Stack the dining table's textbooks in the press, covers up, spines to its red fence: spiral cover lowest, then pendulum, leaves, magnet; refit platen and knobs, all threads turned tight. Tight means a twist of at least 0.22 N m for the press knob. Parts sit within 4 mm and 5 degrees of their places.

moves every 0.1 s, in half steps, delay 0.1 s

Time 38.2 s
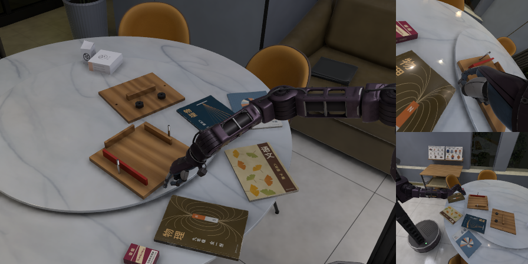C539 R491740476510599498403510522000t528565580i524593602m504534554r492531549l481531546e568678505

hold
hold
R502498500
R502500500
R502510500
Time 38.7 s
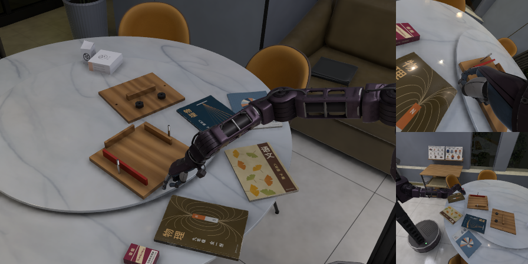C539 R490740475510599498403510521000t528565580i524593602m504534554r492531549l481531546e567679503

R502526500
R504546498
R504562498
R504562498
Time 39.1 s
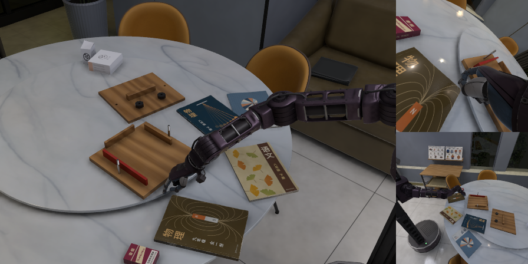C539 R491747475510599498403510521000t528565580i524593602m504534554r492531549l481531546e567681502

R504550500
R504532500500500502500
R506518498
R508504497
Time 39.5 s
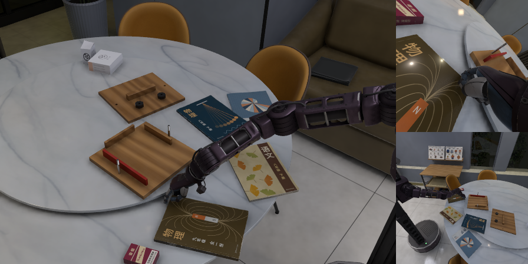C539 R491757475510599498403510521000t528565580i524593602m504534554r492531549l481531546e568687497

R514500497
R526498496
R540498495
R554498494i501498500
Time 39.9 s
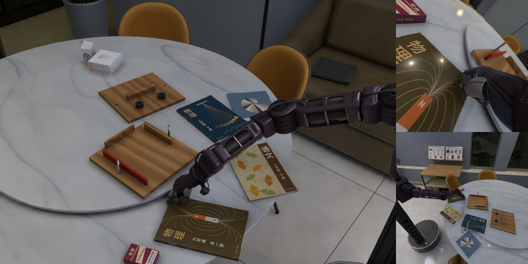C539 R494757474510600498403510521000t528565580i524595601m504534554r492531549l481531546e569687500

R562498492i501496501e518492549
R558498492e515490541
R548498493i501496501
R534498496
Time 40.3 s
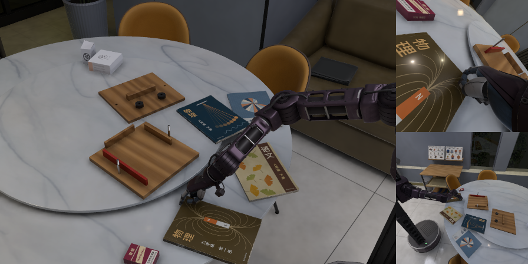C539 R505757473509600498403509521000t528565580i524594601m504534554r492531549l481531546e572686510

R520498497i500496502
R508496497
R498490498i500496501
R492474499i500496501
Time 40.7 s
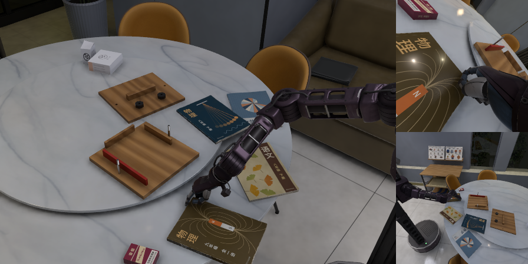C539 R508757473510600498403510521000t528565580i524593602m504534554r492531549l481531546e574686512

R490458499
R492438501i501500500
R494426502i500502500
R496434500i500503499
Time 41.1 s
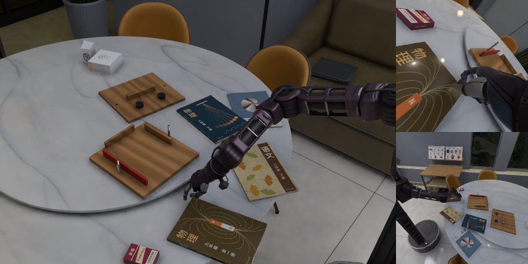C539 R506747473510600498403510521000t528565580i525590603m504534554r492531549l481531546e573683513

R500456500
R500478500
R502492498
hold
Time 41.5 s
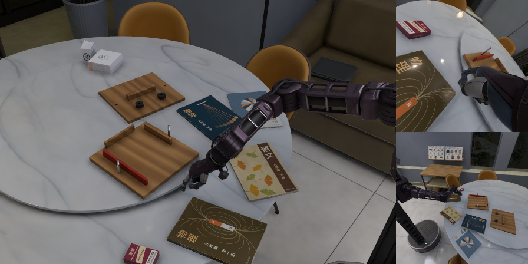C539 R506740473510600498403510521000t528565580i524592602m504534554r492531549l481531546e573679515

hold
hold
B497498495
B488492482
B476484464
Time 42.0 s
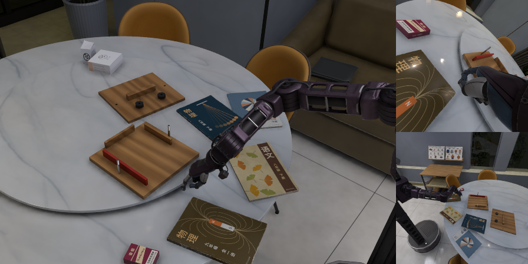C539 R506740475510599498403510522000t528565580i524592602m504534554r492531549l481531546e573679516

B466477449
B461474441
B460474440
B466478449
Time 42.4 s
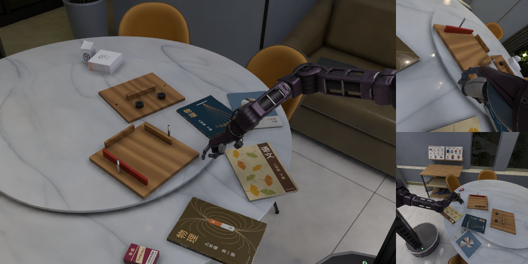C539 R525739513509600496407510536000t528565580i524592602m504534554r492531549l482531546e594678540

B476484464
B489493482
hold
hold
